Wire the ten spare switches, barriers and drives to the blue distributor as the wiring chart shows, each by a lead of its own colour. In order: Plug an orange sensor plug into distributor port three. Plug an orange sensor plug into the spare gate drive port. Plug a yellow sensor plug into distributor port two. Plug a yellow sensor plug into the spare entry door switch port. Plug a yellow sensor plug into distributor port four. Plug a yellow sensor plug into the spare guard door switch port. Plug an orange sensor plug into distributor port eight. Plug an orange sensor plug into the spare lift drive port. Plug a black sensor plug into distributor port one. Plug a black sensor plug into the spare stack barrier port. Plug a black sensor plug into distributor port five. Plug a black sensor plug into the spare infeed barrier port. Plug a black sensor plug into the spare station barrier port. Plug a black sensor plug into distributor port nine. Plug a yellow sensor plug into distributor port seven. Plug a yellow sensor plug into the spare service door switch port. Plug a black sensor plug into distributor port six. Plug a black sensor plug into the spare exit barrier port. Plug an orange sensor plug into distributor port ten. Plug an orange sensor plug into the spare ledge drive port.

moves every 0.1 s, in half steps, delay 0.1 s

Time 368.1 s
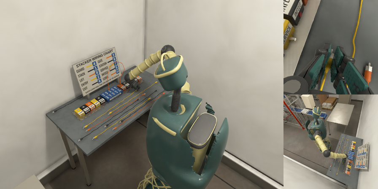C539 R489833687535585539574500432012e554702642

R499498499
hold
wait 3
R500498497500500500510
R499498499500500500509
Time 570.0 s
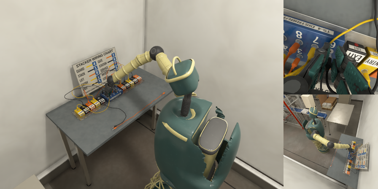C539 R417819643471592526433500426014e529693619

R501508499496500496500
R501502499493500490500
R501502499488500486500
R501502499484500482500
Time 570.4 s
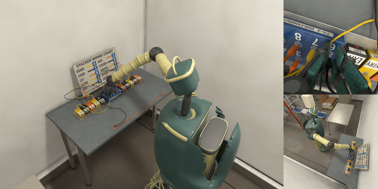C539 R418820643476594522433500426014e529695619

R501504499484500482500
R503508497488500489500
R504512498494500495500
R503514500
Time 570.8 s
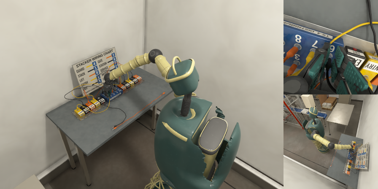C539 R418820643484598514433500426014e527700620

R500516503
R500520503
R500524503
hold
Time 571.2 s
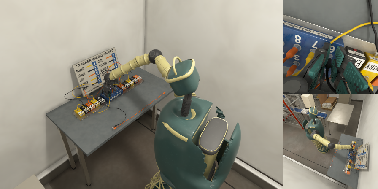C539 R418821644485598513433500426013e527701620

hold
hold
hold
R503508500
R503500500499500499510e504506504
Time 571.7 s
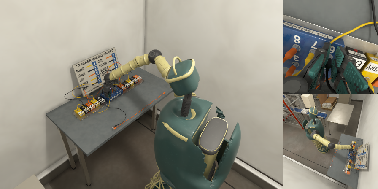C539 R417822644485598514433500426013e527702620

R503500500499502499507
hold
R499496499
R499494499
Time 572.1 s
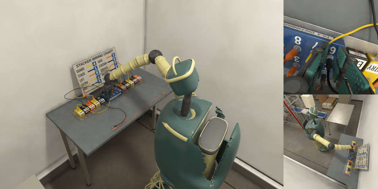C539 R418822644485598513432500426021e528702621

R501480499
R504462496
R507432493499500499500e524464501
R509412484494504500539e535458503
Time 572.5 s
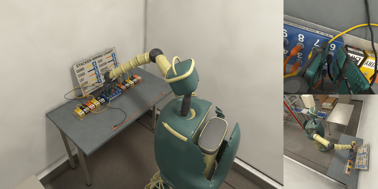C539 R418816643485598513432500426021e529699621

R522416463482516505500e556462511
R538434439465528508500e574480523
R543458431456532508500e582498530
R542476429454534508500e582514533
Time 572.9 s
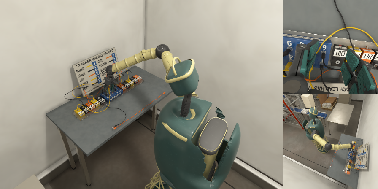C539 R424799634482598498423484438060e541692623

R539484427452536510500
R539484427452536510500
R542484427452536510500
R542486427452536510500e593542530
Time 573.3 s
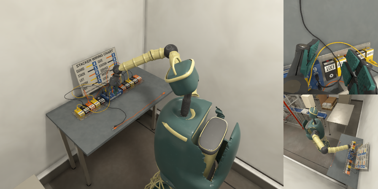C539 R432795620473593474413465466060e558694630

R542494427452536510500
R542502427451536509500
R542510427449536504500
R542518427450534500500
